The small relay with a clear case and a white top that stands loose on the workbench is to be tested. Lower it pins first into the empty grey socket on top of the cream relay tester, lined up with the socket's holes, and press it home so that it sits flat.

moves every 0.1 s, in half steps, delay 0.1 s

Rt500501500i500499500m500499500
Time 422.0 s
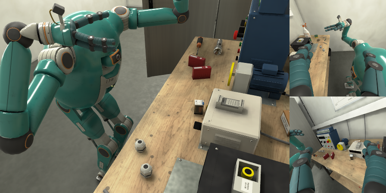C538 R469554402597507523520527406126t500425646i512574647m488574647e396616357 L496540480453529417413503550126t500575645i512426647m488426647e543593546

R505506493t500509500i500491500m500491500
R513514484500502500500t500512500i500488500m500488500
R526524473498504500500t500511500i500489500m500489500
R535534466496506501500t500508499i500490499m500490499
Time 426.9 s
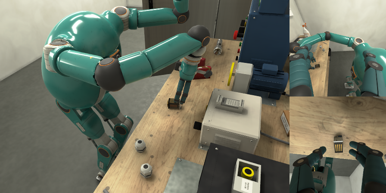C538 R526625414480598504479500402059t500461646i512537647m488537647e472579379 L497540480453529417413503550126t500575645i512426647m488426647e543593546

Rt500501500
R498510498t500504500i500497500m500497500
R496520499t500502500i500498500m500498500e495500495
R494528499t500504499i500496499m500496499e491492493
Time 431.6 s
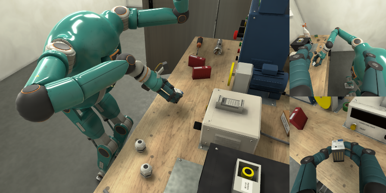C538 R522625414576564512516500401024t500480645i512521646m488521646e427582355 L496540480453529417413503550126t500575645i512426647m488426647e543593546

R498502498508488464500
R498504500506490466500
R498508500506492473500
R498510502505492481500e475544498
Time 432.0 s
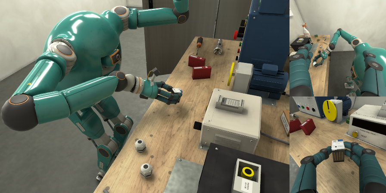C538 R522625414588542522524500403024t500480645i512521646m488521646e416588353 L496540480453529417413503550126t500575645i512426647m488426647e543593546

R501510504505492483500e474570500
R500512500505494483500e466598506
R499516494505496481500e460612515
R499522494505496481500e459610523
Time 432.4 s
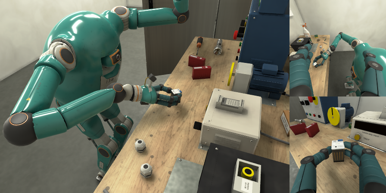C538 R522628415592529528529500404024t500480645i512521646m488521646e409603353 L497540480453529417413503550126t500575645i512426647m488426647e543592546

R501522494504498487500e473578523
R500522498e484548515
R500516500502500498500e491528510
R500510500e495518507
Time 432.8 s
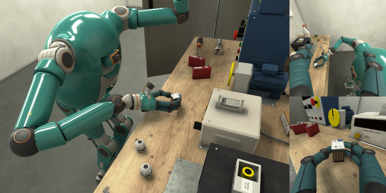C538 R522632414593521530531500405024t500480645i512521646m488521646e403620357 L497540480453529417413503550126t500575645i512426647m488426647e543593546

R500508500e497514505
R500506500e499512504
R500506500e498508502
Re500502502
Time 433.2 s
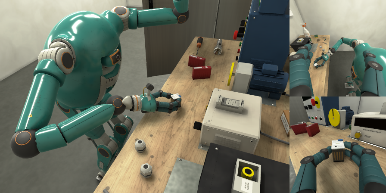C538 R522633414593520530531500405024t500480645i512521646m488521646e402623359 L496540480453529417413503550126t500575645i512426647m488426647e543593546

hold
hold
R500506498498500502500t500506498i500494498m500494498
Rt500502500i500498500m500498500
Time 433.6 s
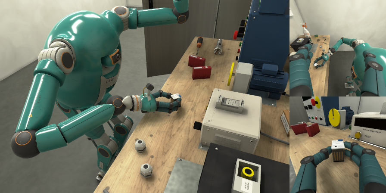C538 R522633414593520530531500405024t500480645i512521646m488521646e402623359 L496540480453529417413503550126t500575645i512426647m488426647e543593546

Rt500499500i500501500m500501500
R500506500t500498500i500502500m500503500
Rt500497500i500504500m500504500
Rt500495500i500505500m500505500
